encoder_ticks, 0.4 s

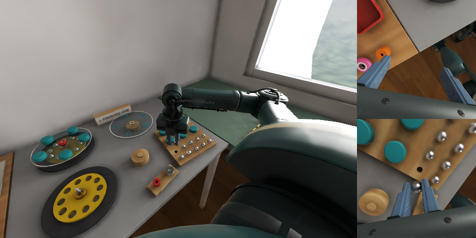R joints 63 65 -64 119 -100 96 103, 392 -285 84, 1 0 -100, -80 -60 -1, 18. L joints 111 69 -96 137 -75 94 -155, 300 239 185, 0 0 -100, -69 -72 1, 88. Torso joints 348. Base. Head -41 38. Camera 95 -57 489, 60 -52 -61, -65 -76 0
2766,2788,1314,3397,913,3136,3225,18,3314,2832,952,3608,1199,3112,279,88,348,0,0,2048,1585,2477

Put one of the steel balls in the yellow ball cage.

2830,2616,1273,3359,909,3187,3360,13,3316,2832,954,3607,1202,3114,279,88,347,0,0,2048,1585,2477
